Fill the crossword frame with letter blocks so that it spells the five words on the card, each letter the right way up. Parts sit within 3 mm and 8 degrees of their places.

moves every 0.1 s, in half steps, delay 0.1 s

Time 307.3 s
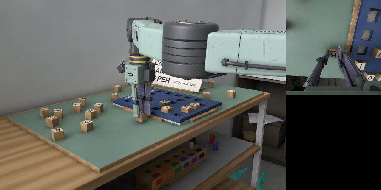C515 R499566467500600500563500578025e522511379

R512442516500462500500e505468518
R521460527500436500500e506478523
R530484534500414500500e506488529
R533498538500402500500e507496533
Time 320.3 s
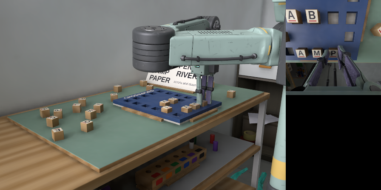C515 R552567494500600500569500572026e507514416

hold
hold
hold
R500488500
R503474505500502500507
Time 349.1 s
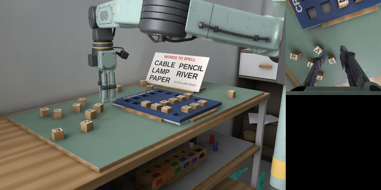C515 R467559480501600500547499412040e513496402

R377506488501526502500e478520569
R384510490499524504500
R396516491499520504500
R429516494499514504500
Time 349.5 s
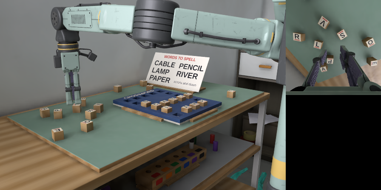C515 R441560477501600500531500405040e508501417

R459512497499508504500
hold
R496502501
hold
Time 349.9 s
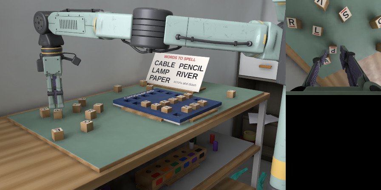C515 R431563476501600500524500403040e507504427

hold
R501512502
R501526502
R501530502
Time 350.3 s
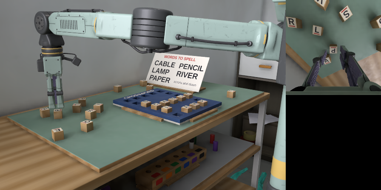C515 R431563477500600500524500403040e507505427

R500524500500500500476
R500516500
R500510500
hold
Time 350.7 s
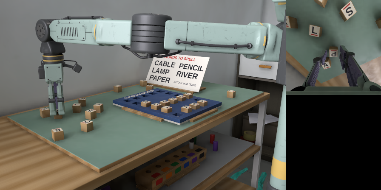C515 R431569477500600500524500403036e506508426

hold
hold
R502480501
R505458504500502500500e505472495
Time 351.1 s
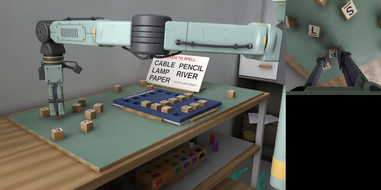C515 R431569477500600500524500403025e506508426

R523440513500512500500e506460487
R547442526501524498500e507466477
R580462546501542498500e509474461
R607484562500556500500e508482459
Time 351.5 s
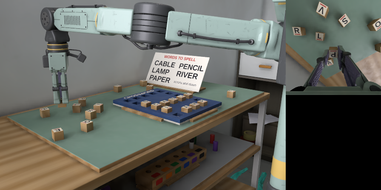C515 R436559480500600500515500401025e507501423

R621498570501564498500e507490469
R625500571501566498500e502496486
R627500572501566498500e501496498
R625500573501564498500e499496512
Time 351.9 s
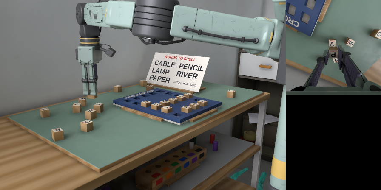C515 R461557493499600500471500404025e509498416

R608502564499556498500e498496520
R586506549499544498500
R553520532501528496500
R523532515502514499500
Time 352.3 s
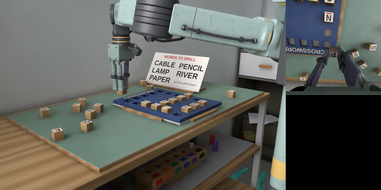C515 R484557506499600499436499424025e508497419

R505532504
R500520500500500500500
R500510500
hold
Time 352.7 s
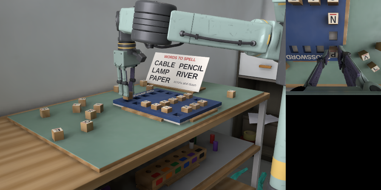C515 R487563508500600500431500428025e508501420

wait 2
R500500500
R500502500
R502504501
R502508501
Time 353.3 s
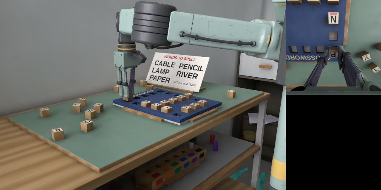C515 R487563508500600500431500427025e508501420

R500510500
R500512500
R500512500
R500512500
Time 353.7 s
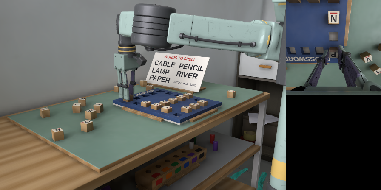C515 R487566508500600500431500427025e507503420

R500508500
R500504500
R500502500500500500510
R500500500500500500508
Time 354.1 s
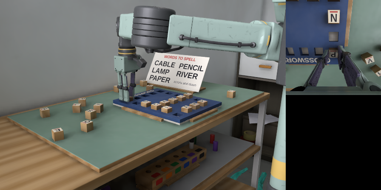C515 R487567508500600500431500427025e507504420

hold
hold
hold
hold
R498486499e501484502
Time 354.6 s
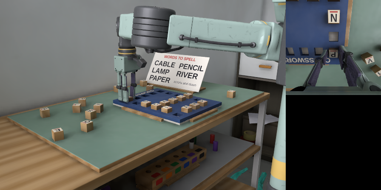C515 R487567508500600500431500427033e507504420

R492470498500504500507
R474462490500514500500
R449464481500526500500
R420480469500540500500
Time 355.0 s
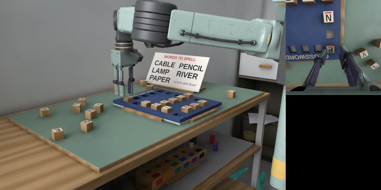C515 R483561507500600500426500432040e508501420

R397492460500552500500e498508501
R387502457500556500500e497508510
R384504456500560500500e496510522
R389512458499556502500e497516524
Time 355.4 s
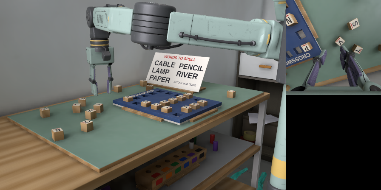C515 R461559499501600500406501465040e507502420

R406516465499548502500e498514529
R436516476499534502500
R464510488499518502500
R485506496499508504500
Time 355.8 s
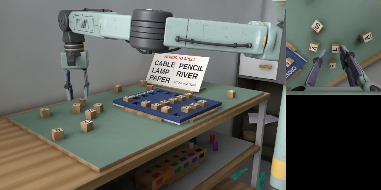C515 R444562492501600500400501495040e507505427

hold
hold
hold
R500514500
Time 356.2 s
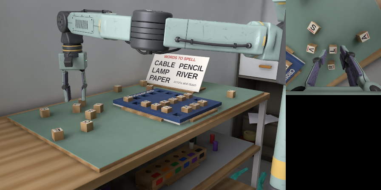C515 R443562492500600500400500497040e506505427

R502526501
R502532501
R500524500500500500476
R501516498
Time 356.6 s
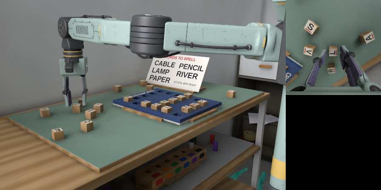C515 R443568492500600500400500497040e506508427

R500510500
hold
hold
hold
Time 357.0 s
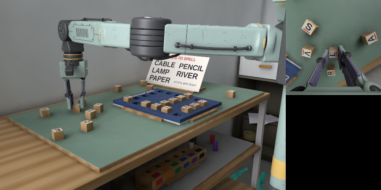C515 R443569492500600500400500497026e506509427

R500478500
R504456499500496500500
R523442494500484500500e504464480
R543442487500468500500e508460457
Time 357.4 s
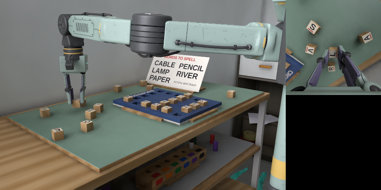C515 R444563492500600500400500494025e506507427

R571460479501444498500e513470431
R597484474501424498500e518478416
R610498471501414498500e520486414
R612500472501410498500e524484422
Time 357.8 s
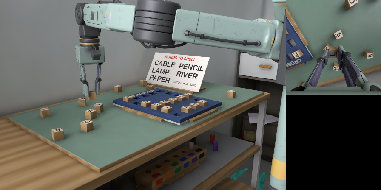C515 R461557487498600500413499451025e509500413

R615502470501410496500e527482429
R616502471501410496500e529480434
R615500470501410496500e532474440
R613500470501410496500e534470447
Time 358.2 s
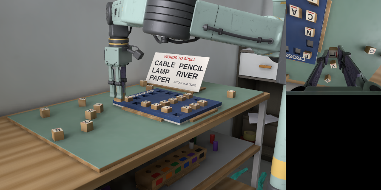C515 R485557481499600500461500408025e515496397

R615500470501410498500
R612500472501410498500
R615500470501408496500e538460463
R610500471501414496500e537462467
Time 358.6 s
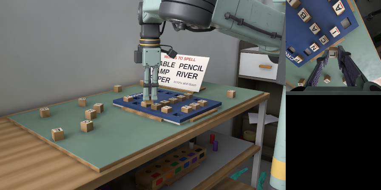C515 R509557474499600500525501403025e522489386

R599502474499422498500e521496471
R576506482499440498500e509514477
R546520490501462498500
R520532495501482498500
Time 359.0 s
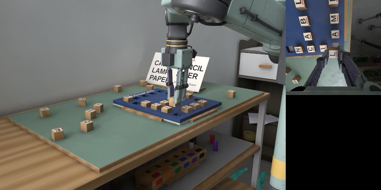C515 R528558469499600500570500428025e528486380

R505530497
R502520501
R500510500
hold
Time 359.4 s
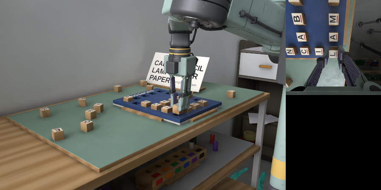C515 R529563469500600500573500431025e527488380

R500500500
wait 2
R500502500
R498504499
R498506499
R500510500
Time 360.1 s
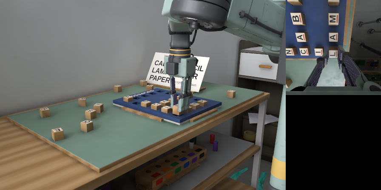C515 R529564469500600500573500431025e527489380

R500512500
R500510500
R500510500
R500510500
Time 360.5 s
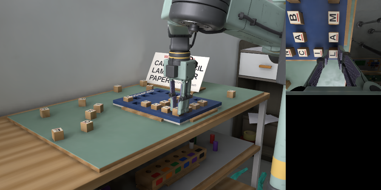C515 R529566469500600500573500431025e526490380

R500508500
R500504500500500500510
R500500500500500500508
hold
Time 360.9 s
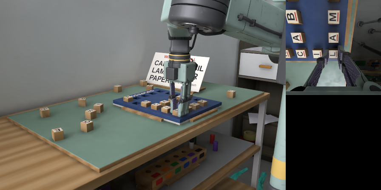C515 R529567469500600500573500431026e526491380

hold
hold
hold
R500484500
R499470498500500500507
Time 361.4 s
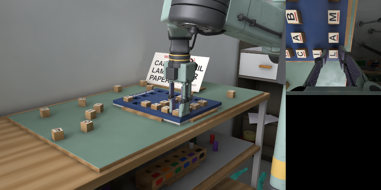C515 R529567469500600500573500431033e526491380

R487462494
R470466487500502500500
R434478475500506500500e519498476
R401492459500510500500e520510473
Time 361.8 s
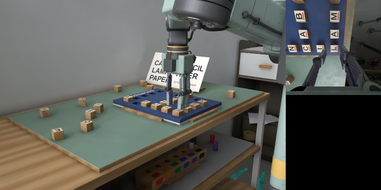C515 R526560468500600500572500431040e528489378

R381500449500512500500e516520473
R372502447500512500500e507524483
R368502446499512502500e500520494
R370500446499512502500e493518502
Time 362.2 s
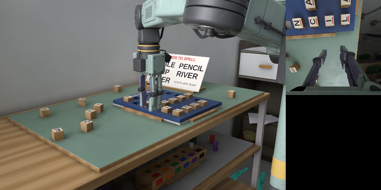C515 R502559458501600500567500425040e531492372

R370500446499512502500e484518512
R367502447499512502500e478518519
R368502446499512502500e474518526
R371504449499512502500e469516535
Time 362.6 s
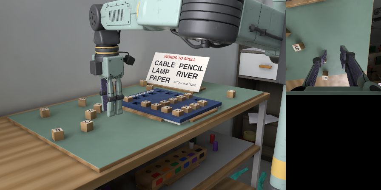C515 R474559446501600501560500420040e529496374

R377510450499512504500e463518543
R392516457497510503500e467520543
R423516470e473516536
R458512486499504502500
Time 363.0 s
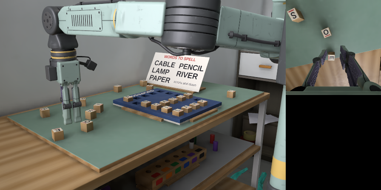C515 R449561436501600500553500415040e521500383

R485506496
hold
hold
R499514502499500502500
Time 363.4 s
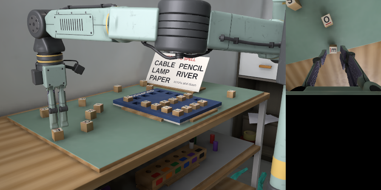C515 R443562434501600500551500414040e520502386

R499526504
R501530502
R499526502500500500476
R500516500
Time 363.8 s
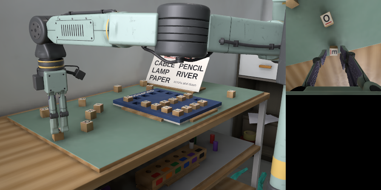C515 R443567434500600500551500414040e519504385

R500510500
hold
hold
hold
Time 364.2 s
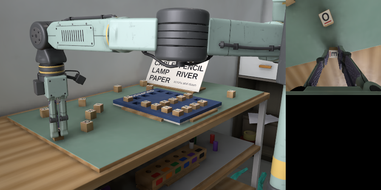C515 R443569434500600500551500414026e519506385

R499478502
R503456505500504500500e501476502
R511442513500518500500e503464503
R523442527500536500500
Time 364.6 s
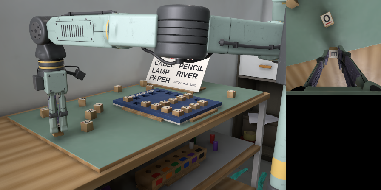C515 R444565435500600500551500414025e519503385

R538460548500560500500
R550486564500580500500e499496502
R558500575501592498500e496500507
R559500577501596498500e492500512
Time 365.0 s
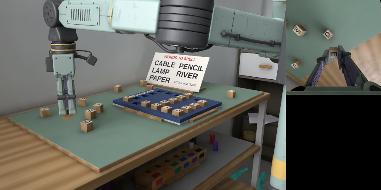C515 R451557444499600500512500401025e520499385

R560498575500594500500e489504516
R560500575500594500500e489506518
R559502577501596498500e485510525
R559500577501596498500e484508529
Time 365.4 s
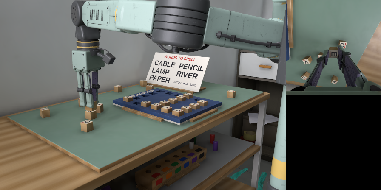C515 R464556460499600500444499417025e518500388

R560500575500594500500e482506532
R560500575500594500500e481508536
R558500575501592498500e480510542
R559500577501594498500e481506544
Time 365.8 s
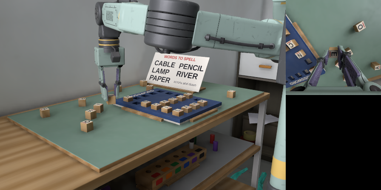C515 R477557477499600500404499473025e515501395

R560500575500594500500e482504549
R556500572500592500500e482508547
R550502564501582498500e484506548
R539506553501566498500
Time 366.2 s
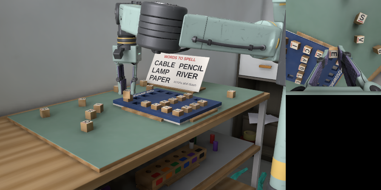C515 R489557493500600499409500541025e511502405

R523520529502538501500
R511530513502516501500
R501528502
R500522500
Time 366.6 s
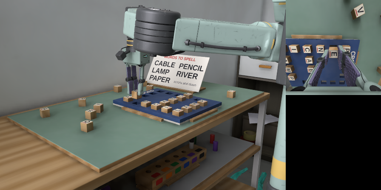C515 R495560500500600500427500569025e509505411

R500510500500500500500
R500504500
hold
hold
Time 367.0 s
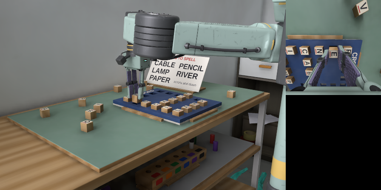C515 R495563500500600500428500569025e509507411

hold
R499500498
R499502498
R501508498
R500510500
R500510500
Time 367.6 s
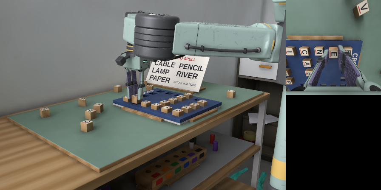C515 R495564500500600500427500569025e509508411

R500510500
R500512500
R500512500
hold
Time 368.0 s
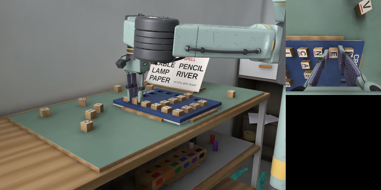C515 R495566500500600500427500569025e509509411

R500504500500500500510
R500500500500500500508
hold
hold
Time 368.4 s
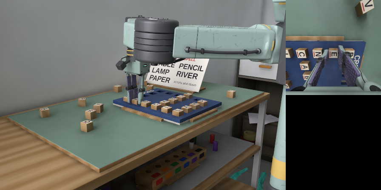C515 R495567500500600500427500569029e509509411

hold
hold
R500484500e501486498
R498470501500500500507e501476504
